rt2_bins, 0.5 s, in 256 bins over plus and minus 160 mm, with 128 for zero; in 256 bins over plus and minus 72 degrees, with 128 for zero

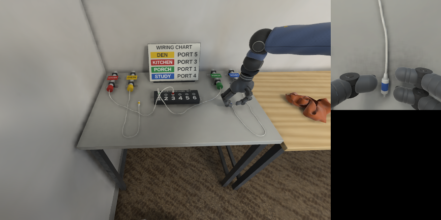R 755 -352 25, 0 0 -100, -8 100 0, 23, tips 0 -23 158, 15 22 160, -15 22 160. Camera 136 -2 621, 68 4 -73, 6 -100 0

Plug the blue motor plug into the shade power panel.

0 129 128 111 128 129 128 216 128 128 128 128 128 128 128 128 128
